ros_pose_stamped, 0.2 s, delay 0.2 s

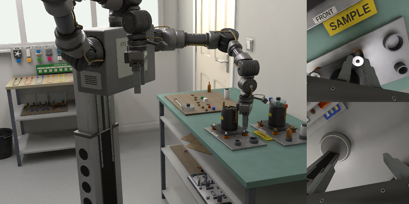R 389 -301 392, 0 0 -100, 50 -87 0, 110. L 521 367 61, -1 0 -100, 20 -98 0, 24. Base. Camera 1082 -1226 666, -55 79 -28, 83 56 -3
right_pose: {position: {x: 0.3893, y: -0.3007, z: 0.3920}, orientation: {x: 0.966, y: 0.257, z: 0.001, w: 0.001}}
right_gripper: {position: 0.1100}
left_pose: {position: {x: 0.5212, y: 0.3672, z: 0.0607}, orientation: {x: 0.995, y: 0.099, z: -0.003, w: 0.001}}
left_gripper: {position: 0.0236}
base: {forward: 0.0000, left: 0.0000, turn_left: 0.000}

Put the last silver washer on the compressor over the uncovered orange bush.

right_pose: {position: {x: 0.3895, y: -0.3009, z: 0.3919}, orientation: {x: 0.966, y: 0.257, z: 0.001, w: 0.001}}
left_pose: {position: {x: 0.5208, y: 0.3672, z: 0.0503}, orientation: {x: 0.995, y: 0.099, z: -0.003, w: 0.000}}
left_gripper: {position: 0.0186}
base: {forward: 0.0001, left: 0.0000, turn_left: 0.000}
